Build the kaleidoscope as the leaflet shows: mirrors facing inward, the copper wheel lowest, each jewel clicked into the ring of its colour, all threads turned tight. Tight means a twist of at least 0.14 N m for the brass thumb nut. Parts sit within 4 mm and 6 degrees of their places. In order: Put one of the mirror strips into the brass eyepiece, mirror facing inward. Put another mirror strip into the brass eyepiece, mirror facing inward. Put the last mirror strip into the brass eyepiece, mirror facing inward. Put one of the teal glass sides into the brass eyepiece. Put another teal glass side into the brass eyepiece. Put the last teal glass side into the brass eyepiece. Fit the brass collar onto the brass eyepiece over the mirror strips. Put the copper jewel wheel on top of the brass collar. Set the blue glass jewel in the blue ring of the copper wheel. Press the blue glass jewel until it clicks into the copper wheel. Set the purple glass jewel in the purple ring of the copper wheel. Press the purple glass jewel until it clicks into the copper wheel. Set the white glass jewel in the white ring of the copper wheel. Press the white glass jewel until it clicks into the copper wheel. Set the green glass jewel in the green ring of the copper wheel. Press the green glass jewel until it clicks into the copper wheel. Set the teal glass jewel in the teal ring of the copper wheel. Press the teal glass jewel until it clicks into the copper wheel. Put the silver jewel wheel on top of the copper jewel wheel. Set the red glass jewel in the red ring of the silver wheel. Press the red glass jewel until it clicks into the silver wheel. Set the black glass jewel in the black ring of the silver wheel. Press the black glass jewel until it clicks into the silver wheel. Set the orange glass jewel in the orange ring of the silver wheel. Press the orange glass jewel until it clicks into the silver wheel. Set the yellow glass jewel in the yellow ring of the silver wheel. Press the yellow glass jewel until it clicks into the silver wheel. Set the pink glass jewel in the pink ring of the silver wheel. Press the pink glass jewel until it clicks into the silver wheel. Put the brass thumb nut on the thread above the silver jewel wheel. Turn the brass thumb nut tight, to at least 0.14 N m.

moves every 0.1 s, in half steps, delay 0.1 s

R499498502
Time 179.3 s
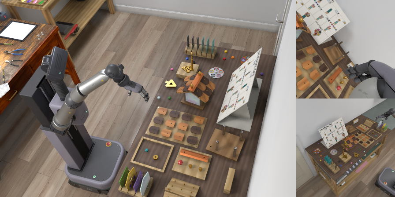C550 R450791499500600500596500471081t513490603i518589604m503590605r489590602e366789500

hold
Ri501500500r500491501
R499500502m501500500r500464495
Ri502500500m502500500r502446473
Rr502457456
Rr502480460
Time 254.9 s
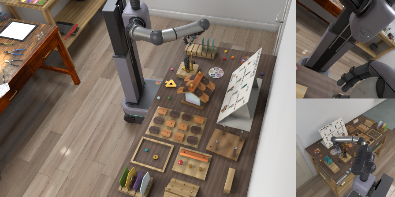C550 R525834642491599489424500565014t513526605i520553605m505552605r491534556e481789608

B502480571
B501482565
B500484558
R497498503 B500486550
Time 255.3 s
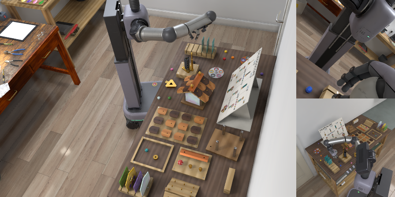C550 R534834654493599488413500549014t513526605i520553605m505552605r491534556e497789612

B500488542
B501491533
B501494524
B500496515
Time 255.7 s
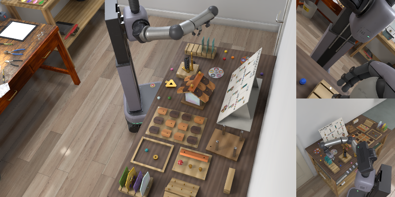C550 R538834661495599487408500540014t513526605i520553605m505552605r491534556e505789616

hold
hold
hold
hold
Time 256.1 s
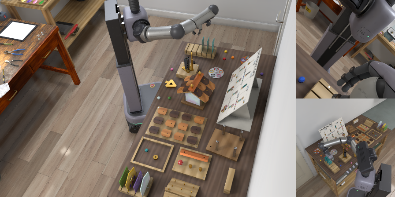C550 R538834662495599487408500539014t513526605i520553605m505552605r491534556e505789616

R519504506
R537508510500498500500
R551514514
R554518515
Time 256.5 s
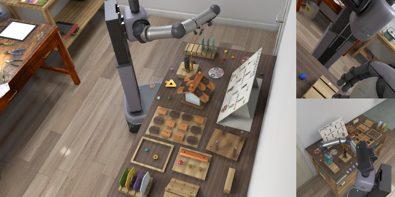C550 R543835663495599487408500539014t513526605i520553605m505552605r491534556e508790621

R545524511500498500500
R534528508
R517522505
hold
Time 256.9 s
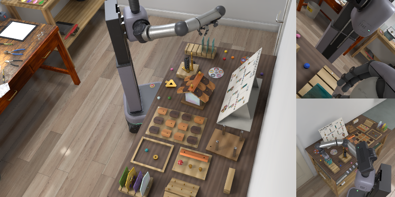C550 R550840665494599487407500538014t513526605i520553605m505552605r491534556e512793627

hold
hold
R499516502
R499532502502500501500
R497540501
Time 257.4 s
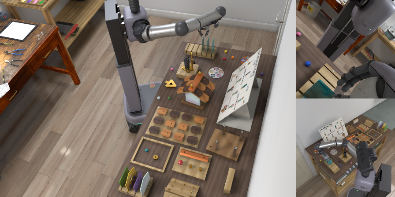C550 R550842665495599487407500538014t513526605i520553605m505552605r491534556e512794627

R497534503
R497522503
hold
hold
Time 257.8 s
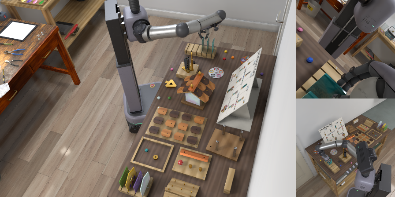C550 R550847665494599488407499538014t513526605i520553605m505552605r491534556e513796627

hold
hold
Rt500506500i500495500m500496500
hold
Rt500506500i500494500m500495500
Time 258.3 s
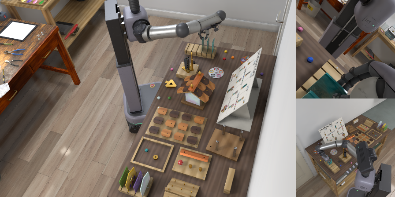C550 R550848665494599488407499538007t513530605i520549606m505550605r491534556e513796627

Rt500506500i500494500m500495500
Rt500505500i500494500m500495500
Rt500501500m500495500
Rt500505498i499497498m500499499
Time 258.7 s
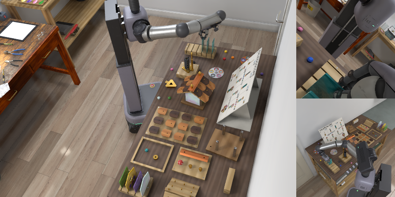C550 R550848665494599488407499538000t513533606i520545606m505546606r491534556e513796627

Rt501511496i499496498m500498498r500500498
Rt501515494i499496497m500497497
Rr500500497
R497486501i499495497
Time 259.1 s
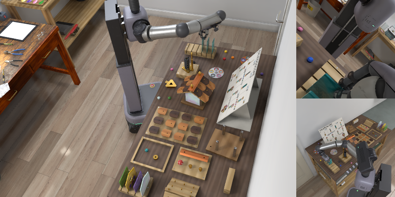C550 R550848665494599488407499538000t513534605i520545606m505545605r491534554e513796627

R497466501t501511496i498493497r500500498
R494438499500504500500m500495498r500500498
R485414495498512499500
R467410481498528499500r500500498
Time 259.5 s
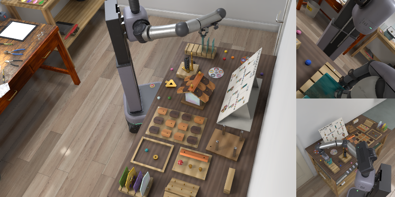C550 R549840664494599488408499540000t513535604i520545606m506546605r491534551e511792626

R443422462498548499500e442470407
R447442446500560500500r500501498
R486454437500564500500
R527464444502556501500
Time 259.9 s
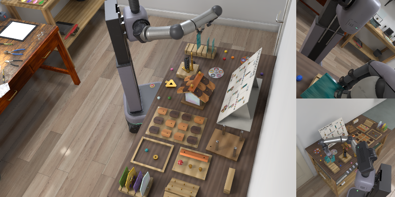C550 R542828656491599490425500566000t513535604i520545606m506546605r491534549e502788612

R550472456499544502500r500501498
R544482474499528502500
R525490487
hold
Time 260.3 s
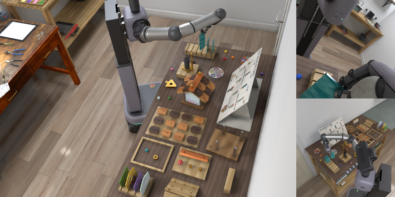C550 R549825650488599492440499580000t513535604i520545606m506546605r491535547e502788612

R500498500
hold
hold
B498498503
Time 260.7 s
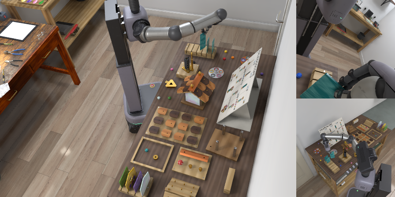C550 R550825650488599492440499580000t513535604i520545606m506546605r491535547e502788612

B493493510
B486485520
B478476530
B471468540
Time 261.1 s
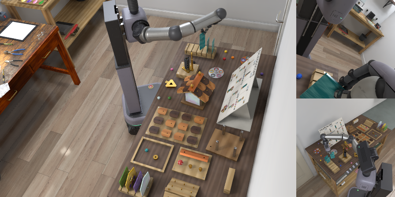C550 R547825651489599491436500577000t513535604i520545606m506546605r491535547e502788610

B465461549
B461456555
Rt502511496i499494498m499494497r500501500 B458452560
B456449563
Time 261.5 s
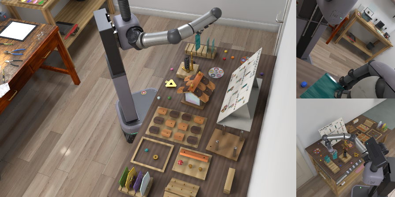C550 R539825650490599490426499567000t513535604i520545606m506546605r491535547e500788605

B456448565
B456449564
B458452561
B461455556
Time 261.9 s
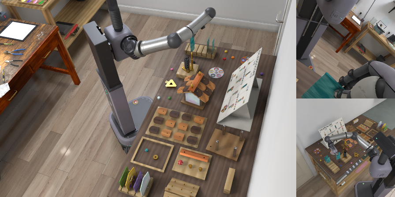C550 R528825646492599488414499550000t513534604i520546606m505546605r491536547e500788594

B465460550
B470466542
B476474533
B483482524
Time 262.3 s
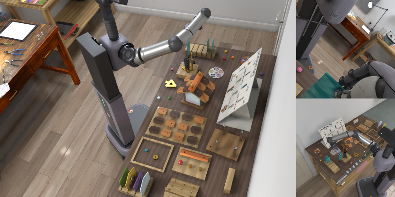C550 R522824643494599487408499539000t513534604i520546606m505546605r491536547e500788587

B491491513
hold
hold
hold
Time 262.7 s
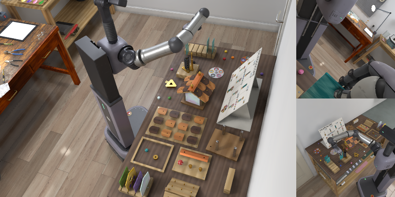C550 R521825643494599487407500537000t513534604i520546606m505546605r491536547e501788586

hold
hold
hold
hold
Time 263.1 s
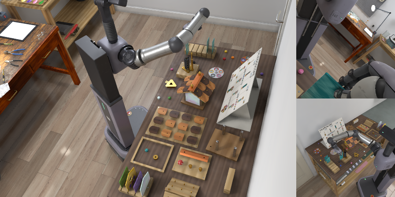C550 R521825643494599487407499537000t513534604i520546606m505546605r491536547e501788586

hold
R508512482502502501500
R519528462502504501500
R529542445504506502500
R532546442503508503500
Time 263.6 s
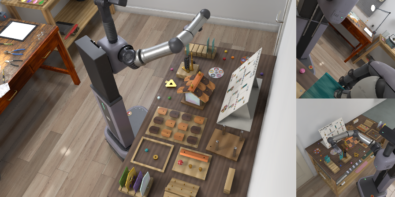C550 R523827640494599488408499538000t513534604i520546606m505546605r491536547e501790583

R527544448
R520538459502504501500
R504526460
R491514457i498493497m500495498
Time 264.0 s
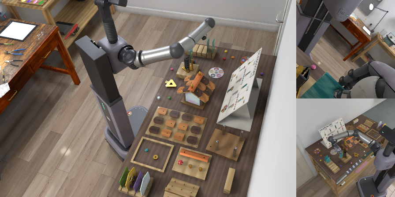C550 R528834632492599490409497541000t513534604i520546606m505546605r491536547e501793578

R481506453
R477502453
R480502456
R481502463
